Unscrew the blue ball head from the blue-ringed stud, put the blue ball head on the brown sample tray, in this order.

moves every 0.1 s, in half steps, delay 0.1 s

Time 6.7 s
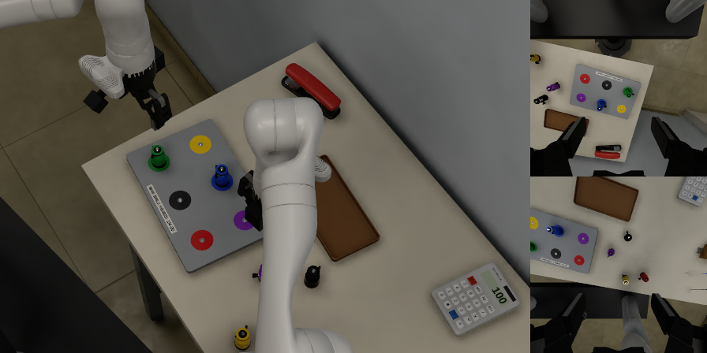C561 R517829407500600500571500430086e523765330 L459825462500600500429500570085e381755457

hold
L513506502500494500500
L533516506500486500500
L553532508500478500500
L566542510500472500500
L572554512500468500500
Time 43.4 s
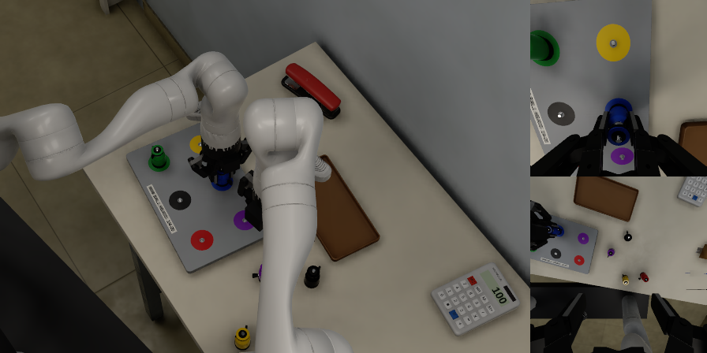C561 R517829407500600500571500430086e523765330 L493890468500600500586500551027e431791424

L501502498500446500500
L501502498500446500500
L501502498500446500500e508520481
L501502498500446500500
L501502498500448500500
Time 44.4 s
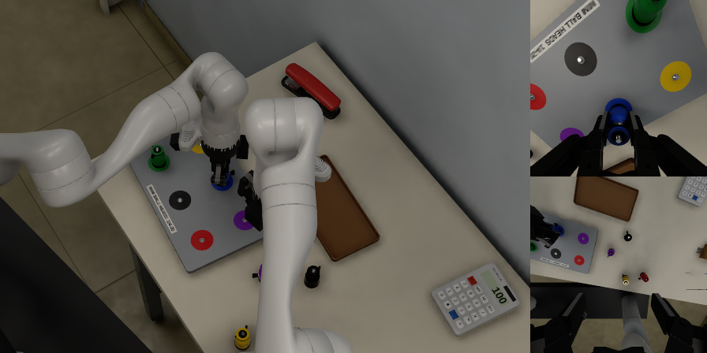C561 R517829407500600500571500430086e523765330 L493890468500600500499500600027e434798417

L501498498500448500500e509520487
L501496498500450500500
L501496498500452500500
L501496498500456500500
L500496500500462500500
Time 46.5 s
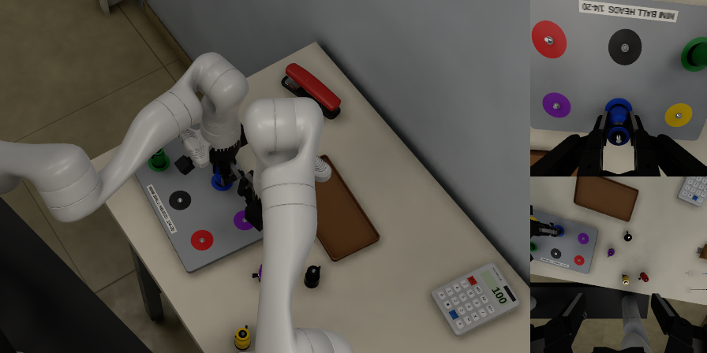C561 R517829407500600500571500430086e523765330 L493890468500600500445500584027e436803414

hold
hold
hold
hold
L500502500500508500500
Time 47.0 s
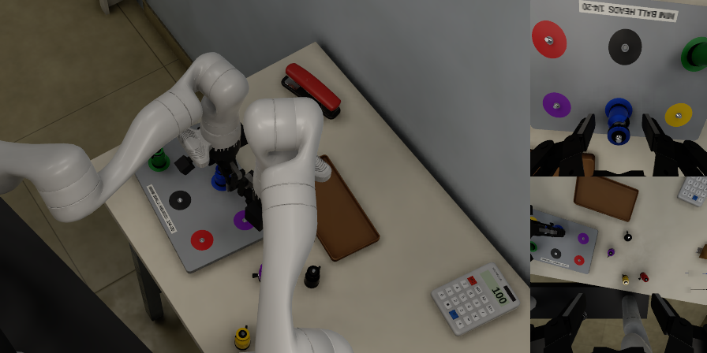C561 R517829407500600500571500430086e523765330 L493890468500600500445500584065e436803414

L500504500501520498500
L500502500502528497500
L500500500502532497500
L500500500502536497500
L500500500501536496500
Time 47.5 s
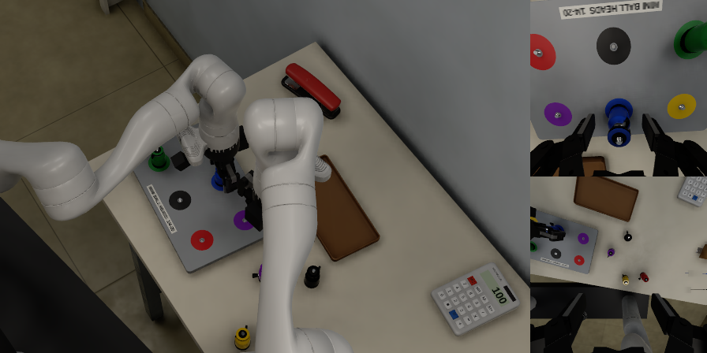C561 R517829407500600500571500430086e523765330 L493890468502600501466500594065e434800414

L501498498501536496500
L500500500501536496500
L500500500500536497500e493490503
L499498502500534497500
L499500502501534496500
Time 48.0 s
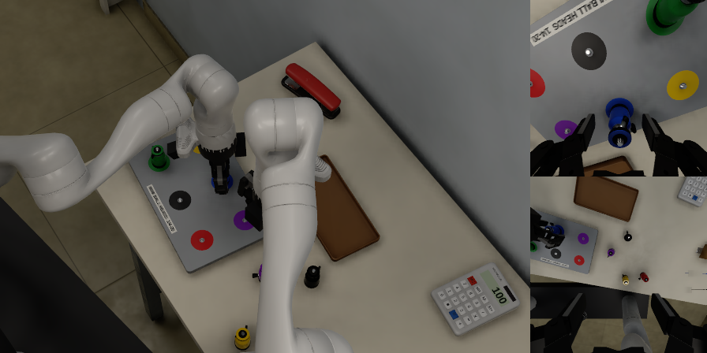C561 R517829407500600500571500430086e523765330 L493890468506600500500500600065e432796416

L499500502501536496500
L500500500500536497500
L500500500500534497500
L500500500500534497500
L500498500498536496500
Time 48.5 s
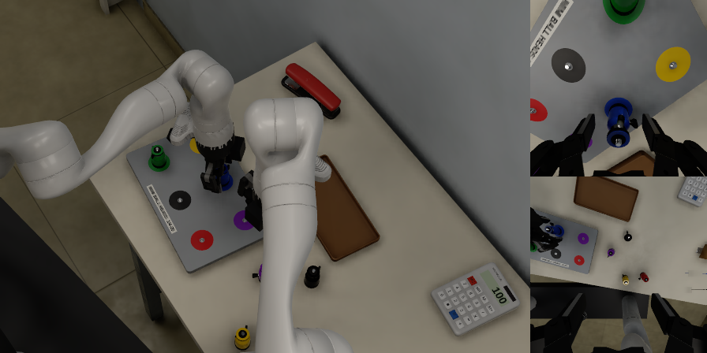C561 R517829407500600500571500430086e523765330 L493891468509600497534500594065e430791420

L500498500498536496500
L500500500498536496500
L501500498498536496500
L500500503498534496500e502492518
L501500498497534498500e503496517
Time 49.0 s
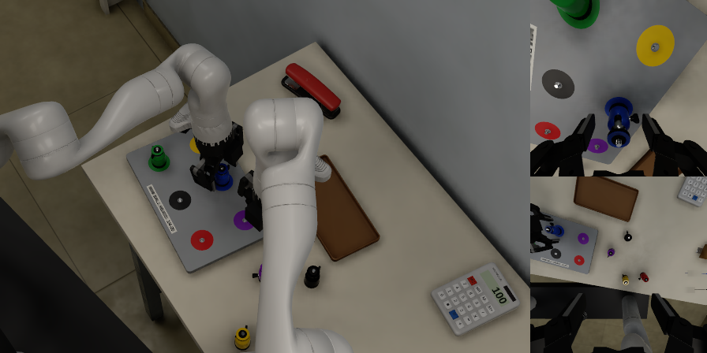C561 R517829407500600500571500430086e523765330 L493890468510599491564500577065e429788426

L499500502497536498500
L500500500497536498500
L500500500497534498500
L500500500497536498500
L500498503497536498500
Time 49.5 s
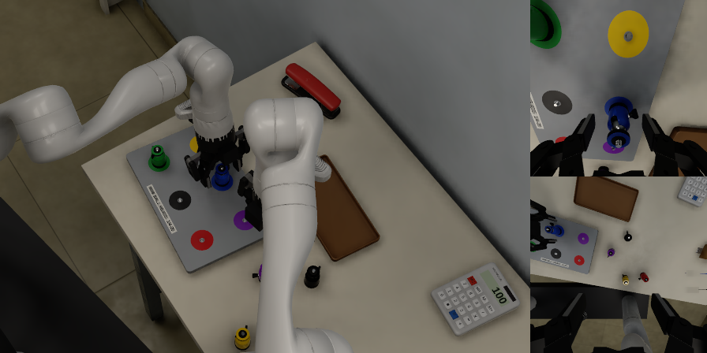C561 R517829407500600500571500430086e523765330 L493891468508599485586500550065e430786432

L500500500497536498500
L500500500496534499500
L500500500496534499500
L500502500496536499500e512510518
L500500500496536499500
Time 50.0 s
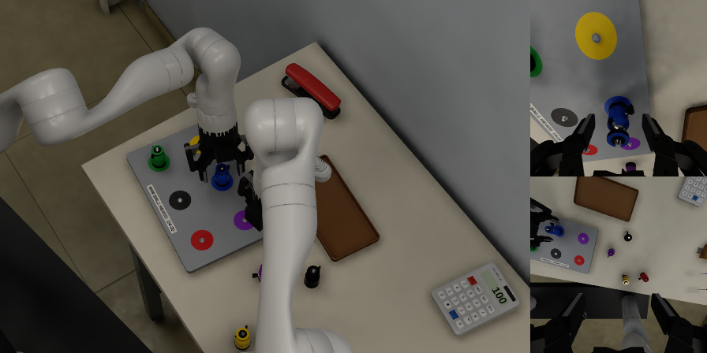C561 R517829407500600500571500430086e523765330 L493890468504598480598500518065e432787439

L502500501496534499460
L500500503497532500460
L500502500497530500460
L500500500497522500500
L500500500
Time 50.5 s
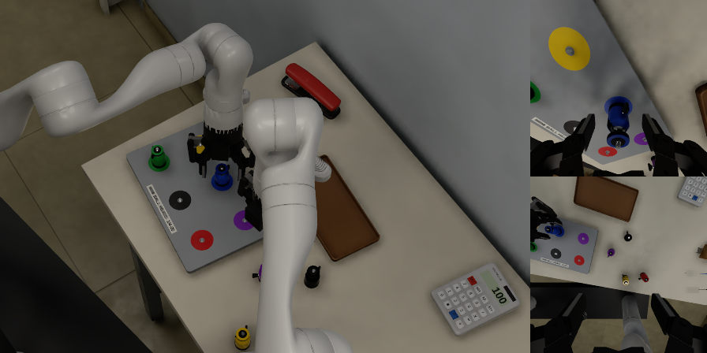C561 R517829407500600500571500430086e523765330 L493890468497597477599500487063e435789444

L500500500500502500461
hold
hold
hold
hold
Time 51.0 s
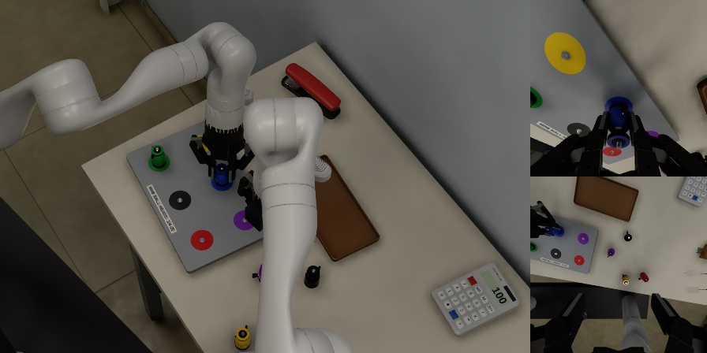C561 R517829407500600500571500430086e523765330 L493890468496597476599500484027e435789444

hold
L501500498500486500490
L501500498500474500500
L501500498500470500500
L501500498500468500500
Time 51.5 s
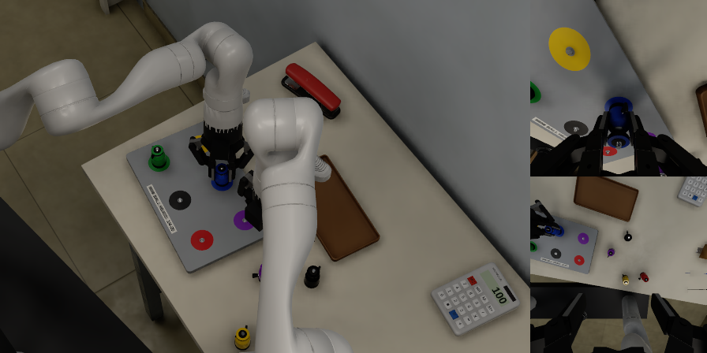C561 R517829407500600500571500430086e523765330 L493890468499597476600500497027e434788443

L501500498500466500500
L501500498500466500500e491494481
L501500498500466500500e492496480
L501500498500468500500e491494481
L501500498500468500500e490494483
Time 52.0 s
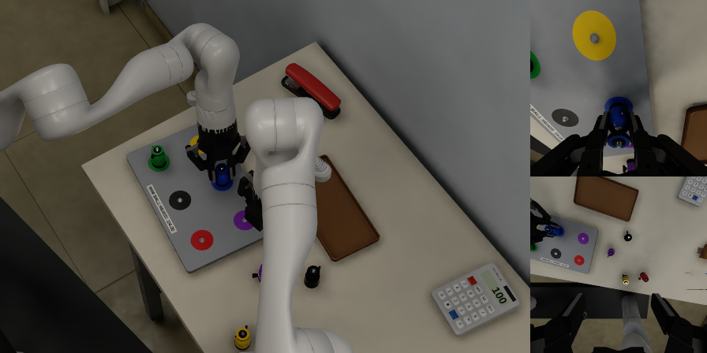C561 R517829407500600500571500430086e523765330 L493890468507597477595500530027e431786439

L501500498500466500500e489494480
L501500498500466500500e489494480
L501498498500466500500e489494480
L501498498500466500500e489496478
L501498498500466500500e489496478
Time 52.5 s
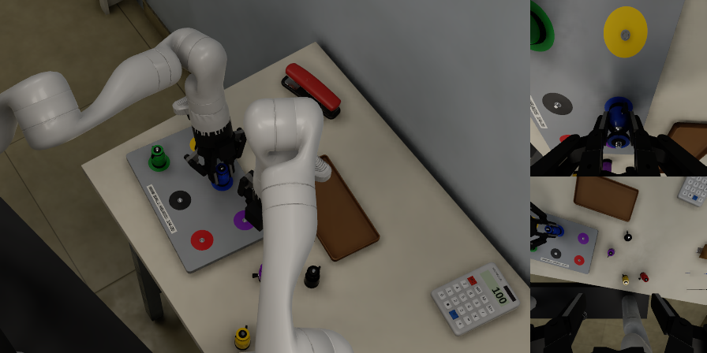C561 R517829407500600500571500430086e523765330 L493890468514597481581500559027e428784433

L501496498500468500500e489496478
L501496498500468500500e490498476
L501496498500466500500e488498475
L501494498500466500500e488498475
L500496500500468500500e491500474
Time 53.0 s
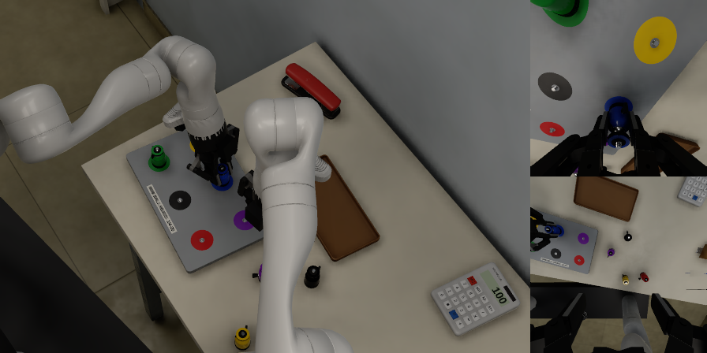C561 R517829407500600500571500430086e523765330 L493890468519597486558500582027e425784427

L498498499500468500500
L499500502500468500500
L500498500500472500500
L500500500500484500500
hold
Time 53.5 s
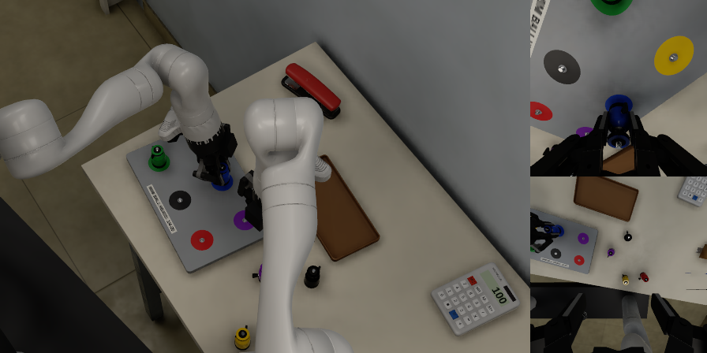C561 R517829407500600500571500430086e523765330 L493889468523597492532500595027e424784421

hold
hold
L500480500
L503458500
L517436497
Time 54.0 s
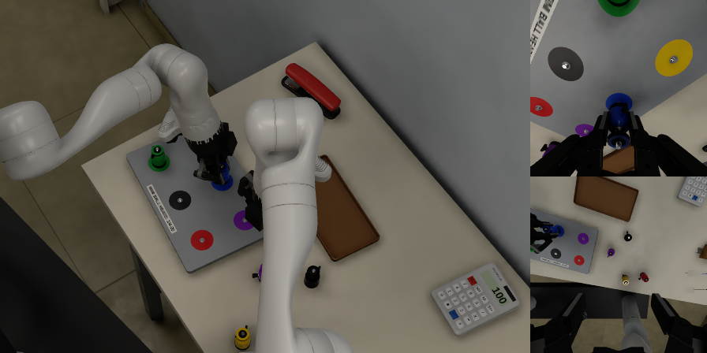C561 R517829407500600500571500430086e523765330 L493885468524597492532500595027e422782422

L533434491
L561444489e524518507
L582464487
L590488483
L590496483
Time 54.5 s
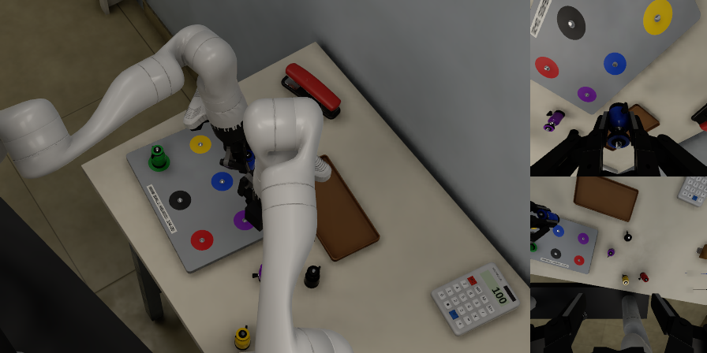C561 R517829407500600500571500430086e523765330 L511872465522597493532500595027e429788425

L588504483
L582502484
L574502486
L568506487
L565518487
